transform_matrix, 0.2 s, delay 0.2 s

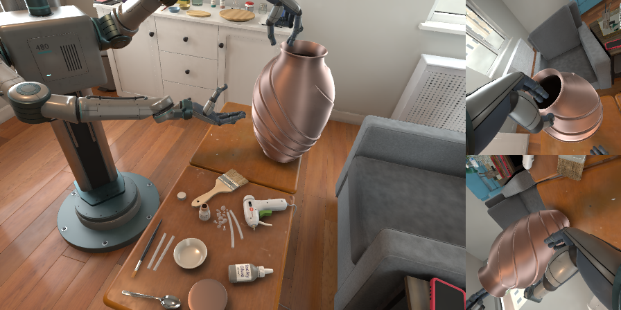R 583 370 217, 29 80 53, 39 41 -83, 93, tips 14 -10 122, 21 103 119, 4 105 123, -13 106 120, -28 101 98. L 644 481 407, -1 0 -100, -49 -87 0, 33, tips 15 -23 122, 24 -71 123, 6 -71 123, -9 -32 79, -18 -33 71. Camera 1169 -124 661, -57 49 -65, 62 78 5
right matrix: 0.873 0.392 0.290 0.583 -0.447 0.406 0.797 0.370 0.194 -0.826 0.530 0.217; gripper: 0.093; thumb: 0.014 -0.010 0.122; index: 0.021 0.103 0.119; middle: 0.004 0.105 0.123; ring: -0.013 0.106 0.120; little: -0.028 0.101 0.098
left matrix: 0.872 -0.489 -0.010 0.644 -0.489 -0.872 0.002 0.481 -0.010 0.003 -1.000 0.407; gripper: 0.033; thumb: 0.015 -0.023 0.122; index: 0.024 -0.071 0.123; middle: 0.006 -0.071 0.123; ring: -0.009 -0.032 0.079; little: -0.018 -0.033 0.071

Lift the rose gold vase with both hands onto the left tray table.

right matrix: 0.873 0.391 0.290 0.588 -0.447 0.406 0.797 0.381 0.194 -0.826 0.530 0.217; thumb: 0.015 -0.009 0.122; index: 0.021 0.104 0.119
left matrix: 0.872 -0.489 -0.010 0.644 -0.489 -0.872 0.001 0.486 -0.010 0.004 -1.000 0.379; gripper: 0.029; thumb: 0.015 -0.025 0.122; index: 0.023 -0.070 0.123; middle: 0.006 -0.070 0.123; ring: -0.009 -0.031 0.076; little: -0.017 -0.033 0.070
